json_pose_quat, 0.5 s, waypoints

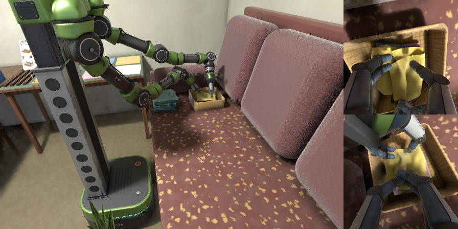R 660 221 804, 62 -1 -79, -21 -97 -15, 0, tips 0 0 143, 12 1 146, -12 9 146. L 742 206 775, 10 -11 -99, -27 -96 8, 37, tips 0 28 145, 12 -27 146, -12 -26 146. Base. Camera 322 -1043 1454, 9 83 -55, 99 -14 -5
{"right": {"position": [0.660, 0.221, 0.804], "rotation": [0.039, -0.936, 0.125, -0.325], "gripper": 0.000, "thumb": [0.000, 0.000, 0.143], "index": [0.012, 0.001, 0.146], "middle": [-0.012, 0.009, 0.146]}, "left": {"position": [0.742, 0.206, 0.775], "rotation": [0.049, 0.988, -0.133, 0.057], "gripper": 0.037, "thumb": [0.000, 0.028, 0.145], "index": [0.012, -0.027, 0.146], "middle": [-0.012, -0.026, 0.146]}, "base": [0.000, 0.000, 0.000]}

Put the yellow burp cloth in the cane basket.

{"right": {"rotation": [0.038, -0.936, 0.126, -0.326], "thumb": [0.000, 0.021, 0.130], "index": [0.012, -0.017, 0.136], "middle": [-0.012, -0.010, 0.136]}, "left": {"position": [0.743, 0.206, 0.757], "gripper": 0.038, "thumb": [0.000, 0.028, 0.146], "index": [0.012, -0.027, 0.147], "middle": [-0.012, -0.027, 0.146]}}
